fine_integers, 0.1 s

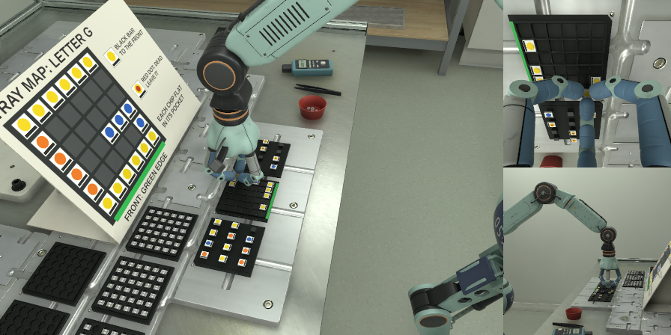R 557 -121 24, 0 -1 -100, 70 -72 0, 9, tips 0 -13 132, 10 6 133, -11 6 133. Base. Camera 508 445 606, 3 -71 -70, -100 1 -5
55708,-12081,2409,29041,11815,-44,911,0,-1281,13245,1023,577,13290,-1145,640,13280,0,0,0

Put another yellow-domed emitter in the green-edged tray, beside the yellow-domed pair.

57170,-10723,1619,29047,11823,43,0,0,-1001,13058,525,295,12960,-649,351,12937,-1,-1,0
